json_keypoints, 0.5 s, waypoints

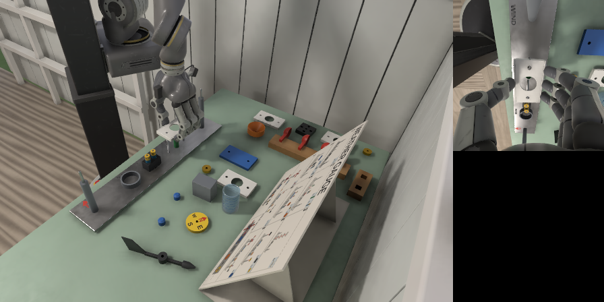R 87 -321 94, -5 -1 -100, 47 -88 -2, 52, tips 0 -38 175, 30 37 178, 0 37 178, -30 37 177. Base. Camera -124 -1028 665, 36 64 -68, 89 -45 4
{"arm": {"points": [92.7, -320.3, 214.2, 70.1, -289.3, 94.9, 104.2, -352.6, 93.7], "thumb": [0.0, -38.2, 174.6], "index": [30.3, 37.0, 177.6], "middle": [0.0, 37.0, 177.6], "ring": [-30.3, 37.0, 177.4]}, "base": [0.0, 0.0, 0.000]}

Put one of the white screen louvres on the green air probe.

{"arm": {"points": [84.5, -316.9, 168.1, 72.7, -294.5, 47.4, 99.9, -344.7, 48.9], "thumb": [0.0, -13.2, 167.6], "index": [30.3, 22.7, 174.6], "middle": [0.0, 22.6, 174.6], "ring": [-30.3, 22.6, 174.5]}, "base": [0.2, 0.0, 0.000]}
